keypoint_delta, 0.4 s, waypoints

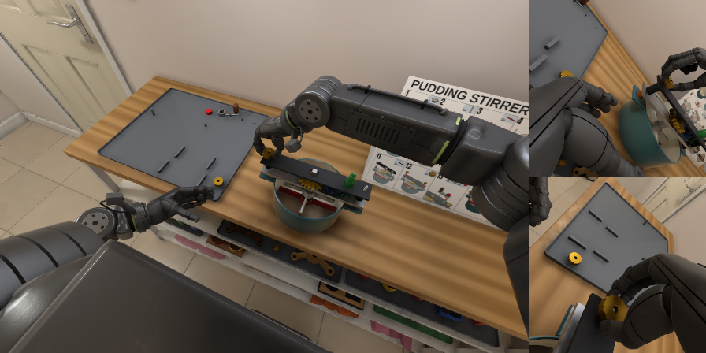R 12 428 382, 3 100 -1, -84 2 55, 19, tips 12 25 104, 20 56 105, 6 56 104, -8 34 50, -18 34 46. L -140 461 260, 99 3 -12, -10 -36 -93, 81, tips 13 10 103, 18 -89 104, 3 -90 105, -11 -90 102, -24 -88 86. Base. Camera 588, 0 81 59, 100 0 0

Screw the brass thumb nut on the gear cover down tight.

R502499501460501496527499501t504525489i498487496m499489495r500501498l500500498 L500500501500501499500501499 B500500500
